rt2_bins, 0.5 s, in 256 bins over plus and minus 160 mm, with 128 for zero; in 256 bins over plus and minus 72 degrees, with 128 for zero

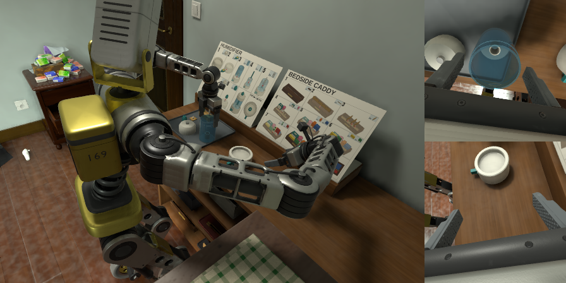R 507 -165 147, -12 72 -69, 99 16 0, 110. L 427 209 112, 0 0 -100, 14 -99 0, 92. Base. Camera -99 -660 759, 43 67 -60, 87 -50 6

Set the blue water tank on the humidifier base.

0 128 128 128 128 128 128 1 128 128 117 128 128 128 42 128 128 128
